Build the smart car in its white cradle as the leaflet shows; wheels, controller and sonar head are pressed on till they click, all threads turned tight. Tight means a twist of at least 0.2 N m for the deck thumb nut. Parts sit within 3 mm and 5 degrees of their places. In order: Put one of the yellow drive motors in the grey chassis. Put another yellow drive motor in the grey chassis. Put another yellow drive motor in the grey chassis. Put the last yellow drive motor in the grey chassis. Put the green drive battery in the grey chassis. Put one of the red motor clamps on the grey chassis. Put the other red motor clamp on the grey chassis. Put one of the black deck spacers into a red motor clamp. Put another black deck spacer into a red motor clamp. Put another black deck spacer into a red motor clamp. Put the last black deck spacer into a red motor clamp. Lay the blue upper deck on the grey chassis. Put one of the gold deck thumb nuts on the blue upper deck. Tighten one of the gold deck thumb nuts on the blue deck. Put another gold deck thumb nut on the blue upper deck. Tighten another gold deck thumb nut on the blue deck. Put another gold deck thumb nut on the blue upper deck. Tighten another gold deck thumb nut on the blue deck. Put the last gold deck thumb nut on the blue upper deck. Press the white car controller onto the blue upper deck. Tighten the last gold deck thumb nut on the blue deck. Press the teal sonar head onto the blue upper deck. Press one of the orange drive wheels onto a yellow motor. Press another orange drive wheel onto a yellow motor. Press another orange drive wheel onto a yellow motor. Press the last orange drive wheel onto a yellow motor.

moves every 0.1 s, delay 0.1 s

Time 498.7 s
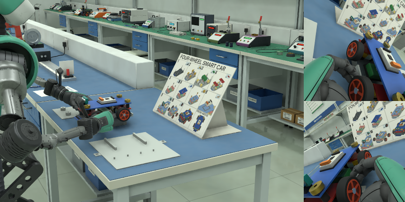C516 R443627654465533587589483543057t516511624i525583625m507583625r491540557l478540553e404601527 L424629695539534414413482454051t515488624i524422625m506423626r489457556l478458550e311578751

R509500482t500496500i499504500m500505500r499500505l501499505 L502500496
R514499472i499499500m499500500r500499503l500499504 L502499495
R519498466498500500500t500502500i500497500m500497500r500499503l500500504 L502500495
R521495465496500499500m500497500l500500502 L502500495
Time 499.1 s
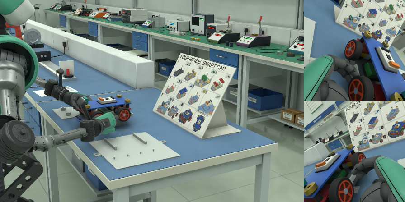C516 R447627648465533587589483542070t515505624i524590625m506590625r490540563l479539557e398602526 L425629694539533414413482454051t515488624i524422625m505423626r489457556l478458550e313579751

R523490471490501497500r500500502 L502500497
R523484480484502495500e532443481 L501500498
R522479488480502493500r500501501e545424485
R518479495482501493500r500501501e541427493
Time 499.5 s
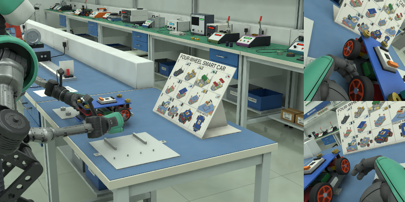C516 R455624635468546583589486543067t515506624i524587625m506587625r490539565l479539559e401588519 L426629693539533414413482454051t515488624i524422625m505423625r489457556l478458550e314579751

R511481502485499494500e530451502
R508484504487499495500e517476504
R512484501487501495500
R513485499487502495500
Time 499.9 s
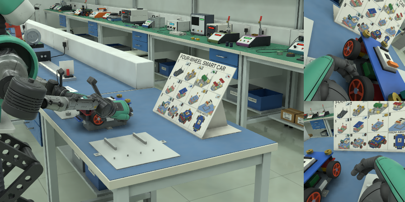C516 R462618633472567569588489546066t515506624i524587625m506587625r490540566l479539559e414567518 L426629693539533414413482454051t515488624i524422625m505423625r489457556l478458550e314579751

R518479498481503493500
R525472498472503490500
R531466498466503487500
R532465498465503487500
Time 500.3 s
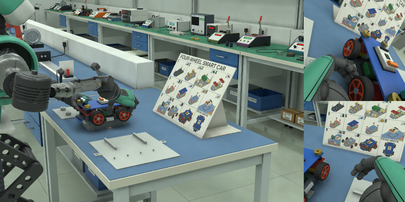C516 R469610632481585549589493546066t515506624i524587625m506587625r490540566l479539559e420562521 L426629693539533414413482454051t515488624i524422625m505423625r489457556l478458550e314579751

R528472499468504488500
R523483499473503490500
R515501499482502493500
R508516499490501497500
